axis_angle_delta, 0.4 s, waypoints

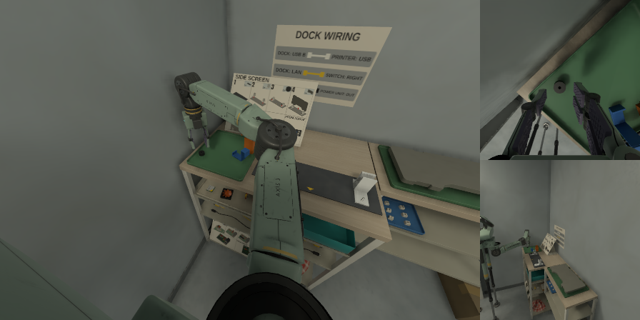R 689 421 923, -1 1 -100, 73 -68 -1, 47. Base. Head 23 42. Camera 233 32 1346, 68 29 -68, 39 -92 0

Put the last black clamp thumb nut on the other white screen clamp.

position: 0.0 0.0 -4.9; rotation: -1.00 0.08 -0.02 1.1; gripper: 3.6
base: 0.0 0.0 0.0
